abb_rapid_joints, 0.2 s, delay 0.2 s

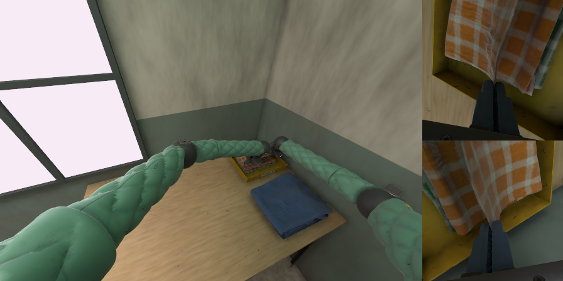R joints 60 32 -68 60 47 -53 -83, 1070 -324 83, 53 -3 -85, 77 44 46, 2. L joints 73 -2 -99 53 52 -78 6, 959 -132 84, 35 31 -88, -77 -45 -46, 2. Torso joints 846. Base. Head 8 35. Camera 157 7 821, 80 11 -58, 14 -99 0
T_ROB_R: MoveAbsJ [59.6,31.5,-68.4,60.2,46.6,-53.5,-82.8], vmax, fine, tool0;
T_ROB_R: g_MoveTo 2.1;
T_ROB_L: MoveAbsJ [72.8,-1.9,-99.0,52.6,52.2,-78.4,5.9], vmax, fine, tool0;
T_ROB_L: g_MoveTo 1.9;
Set_torso [845.7];
Set_base [0.0,0.0,0.0];
Set_head [7.9,35.0];

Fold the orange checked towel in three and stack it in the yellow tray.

T_ROB_R: MoveAbsJ [57.5,33.7,-68.5,63.0,45.5,-53.2,-81.6], vmax, fine, tool0;
T_ROB_R: g_MoveTo 5.2;
T_ROB_L: MoveAbsJ [71.2,-2.2,-99.3,54.2,51.1,-78.8,8.2], vmax, fine, tool0;
T_ROB_L: g_MoveTo 0.0;
Set_base [0.0,0.1,0.0];
